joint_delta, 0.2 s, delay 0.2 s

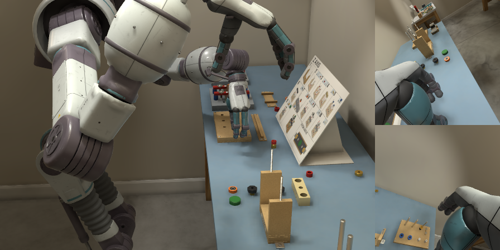R joints 32 70 34 117 69 -112 24, 470 -601 1352, 1 0 -100, 96 -26 1, 119, tips 21 -14 152, 30 130 154, 6 130 155. L joints 41 36 -40 119 63 -78 -26, 511 40 899, -1 1 -100, -19 98 1, 40, tips 21 -28 154, 34 -88 155, 9 -88 155. Torso joints 530. Base. Camera 331 -1613 1696, 0 91 -42, 100 -2 -3

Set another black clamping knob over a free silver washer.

R500499501500500500500500t500500500i500500500m500500500 L529390441462404484568500t500500500i500500500m500500500 B500500500
